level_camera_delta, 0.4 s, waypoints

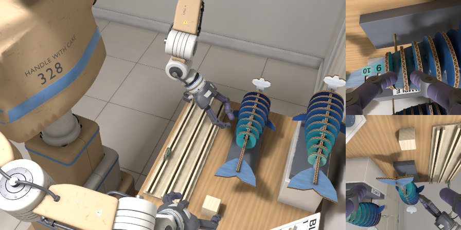R 59 799 458, 40 67 63, -84 -1 55, 89, tips 0 -53 146, 0 53 146. L 175 857 791, 65 72 -24, 42 -8 90, 15, tips 0 17 146, 0 -15 146. Base. Camera 1007, 0 73 69, 100 0 0

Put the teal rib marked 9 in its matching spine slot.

R500500501500500500499t500500500i500500500 L477522588498557503501t500500500i500500500 B500500500
